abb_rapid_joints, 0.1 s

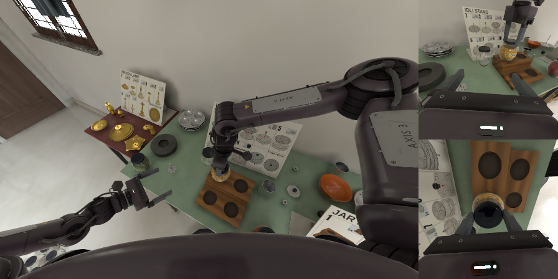R joints 103 23 -116 109 -67 4 108, 411 -69 940, 0 -1 -100, -92 39 0, 65. L joints 53 86 -119 120 26 23 -132, 361 181 926, 54 -79 -27, -82 -57 0, 110. Torso joints 781. Base. Head -3 51. Camera 130 -2 1485, 62 -3 -78, -5 -100 0
T_ROB_R: MoveAbsJ [102.8,22.8,-115.9,109.1,-67.0,4.5,107.8], vmax, fine, tool0;
T_ROB_R: g_MoveTo 65.2;
T_ROB_L: MoveAbsJ [53.3,86.1,-119.0,120.0,26.4,23.0,-132.4], vmax, fine, tool0;
T_ROB_L: g_MoveTo 110.0;
Set_torso [780.6];
Set_base [0.0,0.0,0.0];
Set_head [-2.8,51.5];

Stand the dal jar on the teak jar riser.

T_ROB_R: MoveAbsJ [102.5,22.6,-116.1,108.9,-66.8,4.3,107.8], vmax, fine, tool0;
T_ROB_R: g_MoveTo 86.2;
T_ROB_L: MoveAbsJ [53.4,86.0,-119.0,119.9,26.4,23.1,-132.3], vmax, fine, tool0;
Set_base [0.0,-0.1,0.0];
